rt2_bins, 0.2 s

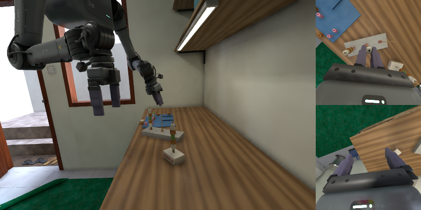R 239 -290 298, 0 0 -100, 0 100 0, 94. L 321 139 223, 25 28 -93, 74 -67 0, 18. Base. Camera 488 -696 394, -20 96 -21, 98 20 -6

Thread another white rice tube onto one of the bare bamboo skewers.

0 128 128 128 128 128 128 0 130 130 124 128 128 128 211 128 128 128
